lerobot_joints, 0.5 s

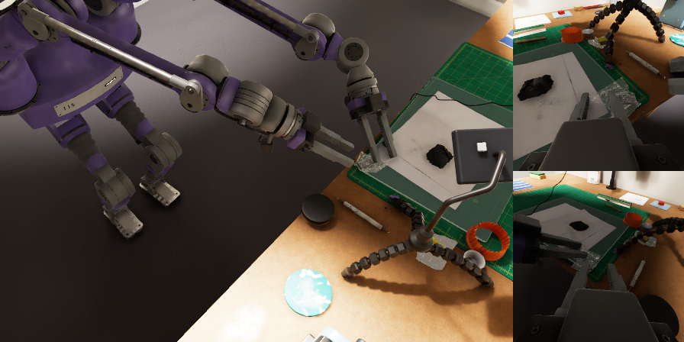R joints -21 50 95 24 23 -33, 754 182 72, 72 48 -50, 55 -83 0, 31. L joints 16 58 95 60 45 -70, 801 274 21, 76 -40 -52, -44 -90 5, 32. Torso joints 161. Camera 978 -349 762, -40 43 -81, 74 67 0
{"right_j1.pos": -21.2, "right_j2.pos": 49.9, "right_j3.pos": 95.0, "right_j4.pos": 23.9, "right_j5.pos": 22.6, "right_j6.pos": -32.5, "right_grip.pos": 39, "left_j1.pos": 15.9, "left_j2.pos": 57.9, "left_j3.pos": 95.0, "left_j4.pos": 59.7, "left_j5.pos": 45.5, "left_j6.pos": -69.7, "left_grip.pos": 40, "t1.pos": 160.9}

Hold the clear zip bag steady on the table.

{"right_j1.pos": -20.4, "right_j2.pos": 50.8, "right_j3.pos": 95.6, "right_j4.pos": 30.7, "right_j5.pos": 23.2, "right_j6.pos": -39.9, "right_grip.pos": 35, "left_j1.pos": 15.4, "left_j2.pos": 56.0, "left_j3.pos": 93.3, "left_j4.pos": 57.6, "left_j5.pos": 45.5, "left_j6.pos": -68.6, "left_grip.pos": 28, "t1.pos": 160.8}
